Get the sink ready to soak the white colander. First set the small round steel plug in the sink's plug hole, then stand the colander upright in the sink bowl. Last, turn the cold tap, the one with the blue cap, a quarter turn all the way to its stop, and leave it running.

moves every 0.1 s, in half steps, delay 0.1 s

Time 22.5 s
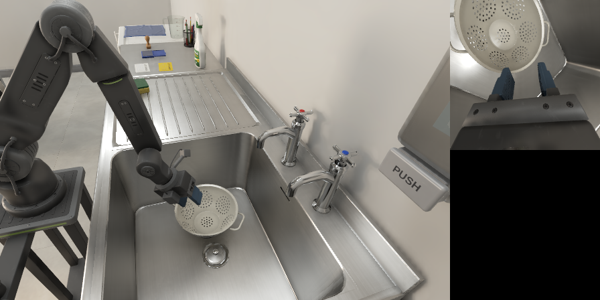C539 R483642367553584510583451472045

R567434480519532488500
R567434480519532488500
R569434481522530487500
R570432479524530488500
R570430479524530488500
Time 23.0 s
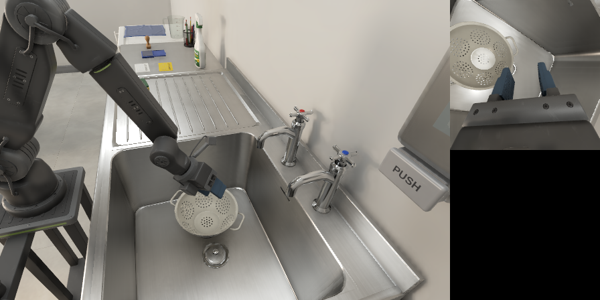C539 R501625361565576509565452441045

R572430478524528488500
R574428479524528488500
R575426477526528488500
R575424477526526488500
R575426477528524487500
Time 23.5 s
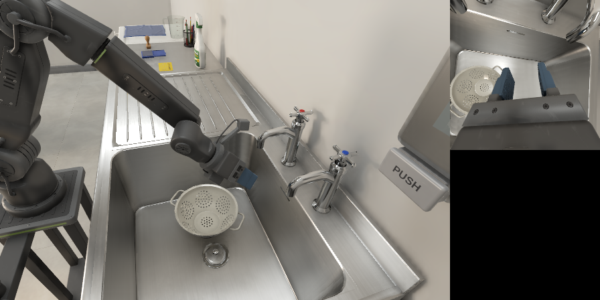C539 R521605355575566508542463417045

R577424477528524487500
R579422478530524488500
R579420476530522488500
R579422478530520488500
R577422477529518485500
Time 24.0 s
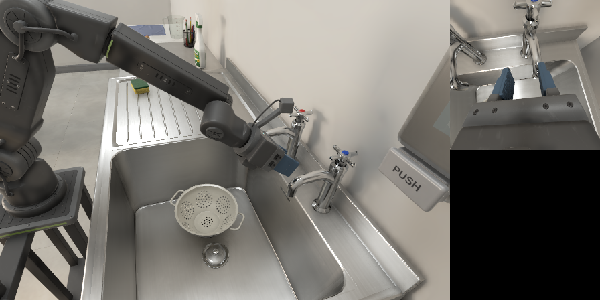C539 R541585349583555508520484403045

R572428480526516486500
R552446485521512491500
R533464491514508492500
R518482496508504496500
R507492498
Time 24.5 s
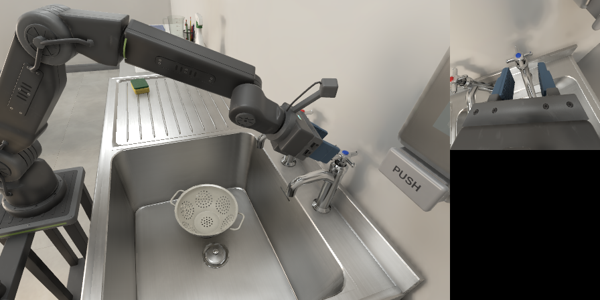C539 R554572346588547508509500400045

hold
R500500500
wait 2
R512514502
R523530502
R531544503
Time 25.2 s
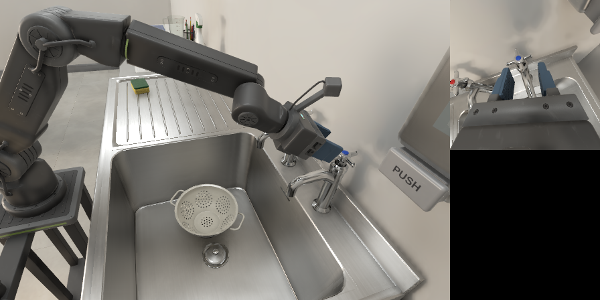C539 R556574346588548508509500400045

R532544501
R524534494
R515518482501500498500
R508508473
R507506469
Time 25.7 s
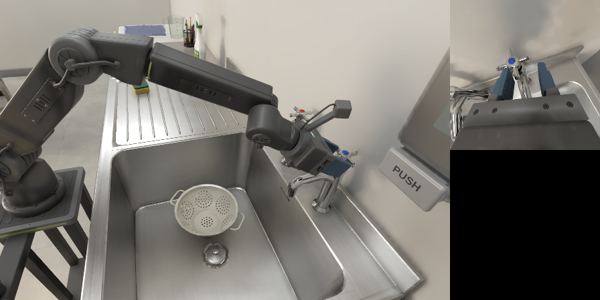C539 R561582345588547509510500401046

R513506460
R521508461
R526508465
R529508473
R531510480
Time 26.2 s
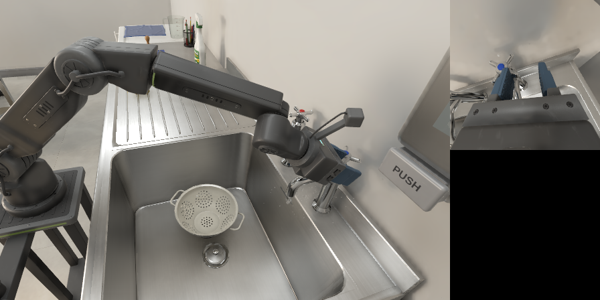C539 R565582339588547511511501401047

R530512483
hold
R512512490
hold
hold
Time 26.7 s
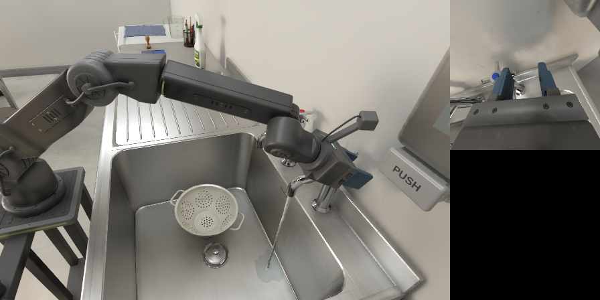C539 R569582338588547511512501401046

R497498490498506499540
R482480491497506501540
R453458493497504503540
R428446499498502506540
R408450494498502510536
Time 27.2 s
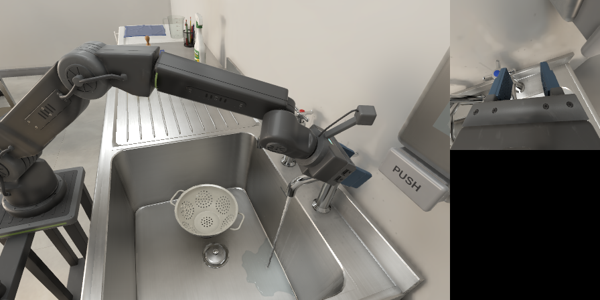C539 R562576337587548509510500401062

R399460490499502515500
R399466490499500515500
R407470491498500512500
R428478492498500510500
R450486496
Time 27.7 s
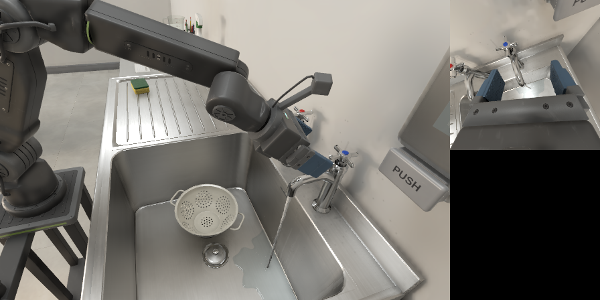C539 R538566335582557507509500400087

R475494499
hold
hold
hold
hold
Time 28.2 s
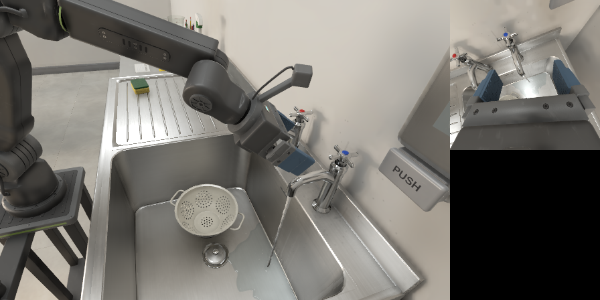C539 R533565334581558508509500400093

hold
hold
hold
hold
hold
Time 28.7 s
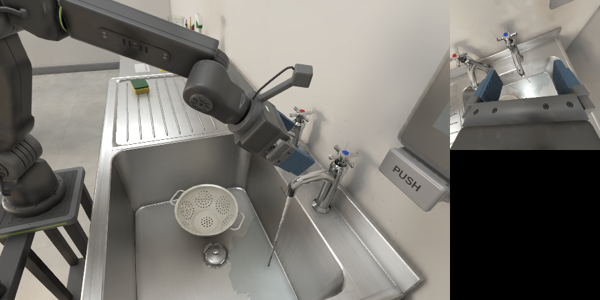C539 R533565334581558508509500400093

hold
hold
hold
hold
hold
